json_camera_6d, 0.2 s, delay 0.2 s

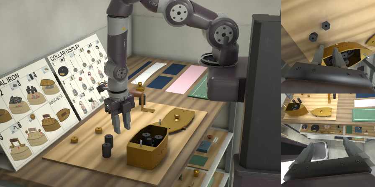R 566 -108 1758, -68 64 35, 14 -36 92, 94. L -66 121 1579, 7 89 45, 80 -32 51, 32. Base. Camera 818, 1 -93 -37
{"right": {"position": [0.566, -0.108, 1.758], "rotation": [-0.720, -0.676, -0.159, 0.138, -0.363, 0.921], "gripper": 0.094}, "left": {"position": [-0.066, 0.121, 1.579], "rotation": [-0.595, -0.325, 0.735, 0.801, -0.319, 0.507], "gripper": 0.032}, "base": [0.000, 0.000, 0.000]}

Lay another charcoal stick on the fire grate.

{"right": {"position": [0.566, -0.108, 1.758], "rotation": [-0.719, -0.676, -0.159, 0.138, -0.363, 0.921], "gripper": 0.094}, "left": {"position": [-0.120, 0.136, 1.573], "rotation": [-0.516, -0.321, 0.794, 0.857, -0.203, 0.474], "gripper": 0.032}, "base": [0.000, 0.000, 0.000]}
